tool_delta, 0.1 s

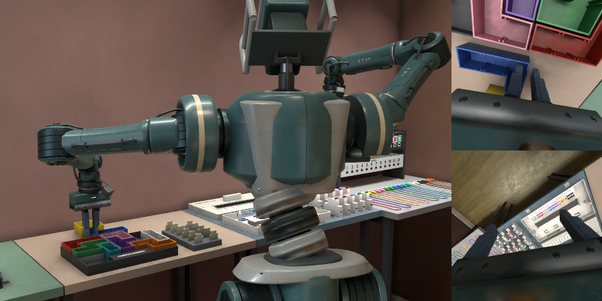R 335 200 1690, 0 100 0, -97 0 -24, 110. L -396 474 1548, 0 100 0, -80 0 -60, 16. Base. Camera 516, 0 15 99, 100 0 0

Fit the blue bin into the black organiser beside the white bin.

R500500500 L500500505 B500500500
